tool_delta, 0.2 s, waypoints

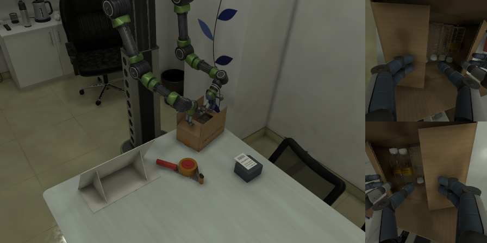R 105 1210 1544, 20 95 24, -62 31 -72, 47, tips 0 -33 146, 12 31 146, -12 32 146. L 188 1211 1641, -20 95 -23, -62 -31 -72, 47, tips 0 32 145, 12 -32 146, -12 -32 146. Base. Camera 2131, 1 62 78, 100 -2 0

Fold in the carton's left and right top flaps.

R500503527507500500499t500500500i500499500m500499501 L500497526493500500499t500500500i500502501m500501500 B500500500
